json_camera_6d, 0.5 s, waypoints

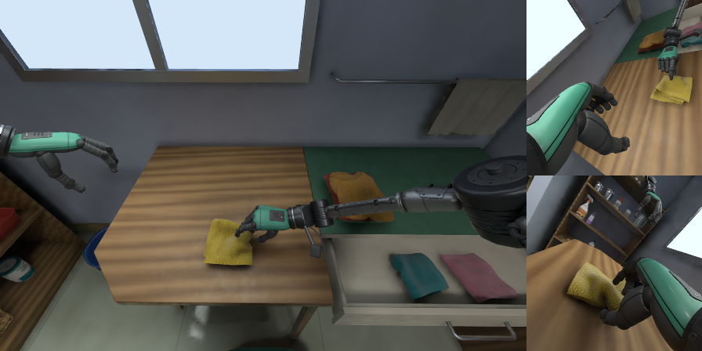R -44 179 611, -58 58 57, -82 -42 -40, 32, tips 15 15 124, 15 79 125, 6 44 75, -10 40 66, -21 39 59. L -376 3 473, 26 68 68, -73 60 -32, 60, tips 15 -9 125, 21 -84 125, 4 -84 125, -13 -84 121, -28 -87 109. Base. Head 0 41. Camera 1375, 0 -71 -70
{"right": {"position": [-0.044, 0.179, 0.611], "rotation": [-0.002, 0.697, -0.717, -0.816, -0.416, -0.401], "gripper": 0.032, "thumb": [0.015, 0.015, 0.124], "index": [0.015, 0.079, 0.125], "middle": [0.006, 0.044, 0.075], "ring": [-0.010, 0.040, 0.066], "little": [-0.021, 0.039, 0.059]}, "left": {"position": [-0.376, 0.003, 0.473], "rotation": [0.629, 0.418, -0.656, -0.734, 0.597, -0.324], "gripper": 0.060, "thumb": [0.015, -0.009, 0.125], "index": [0.021, -0.084, 0.125], "middle": [0.004, -0.084, 0.125], "ring": [-0.013, -0.084, 0.121], "little": [-0.028, -0.087, 0.109]}, "base": [0.000, 0.000, 0.000], "head": [-0.001, 0.720]}

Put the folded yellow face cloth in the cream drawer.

{"right": {"position": [-0.044, 0.175, 0.605], "rotation": [-0.014, 0.698, -0.716, -0.934, -0.266, -0.241], "gripper": 0.032, "thumb": [0.015, 0.014, 0.124], "index": [0.015, 0.079, 0.125], "middle": [0.006, 0.043, 0.074], "ring": [-0.010, 0.040, 0.066], "little": [-0.021, 0.039, 0.059]}, "left": {"position": [-0.376, 0.002, 0.473], "rotation": [0.629, 0.418, -0.656, -0.734, 0.597, -0.324], "gripper": 0.059, "thumb": [0.015, -0.011, 0.125], "index": [0.021, -0.083, 0.125], "middle": [0.004, -0.084, 0.125], "ring": [-0.013, -0.083, 0.121], "little": [-0.028, -0.086, 0.109]}, "base": [0.000, 0.000, 0.000], "head": [-0.002, 0.720]}
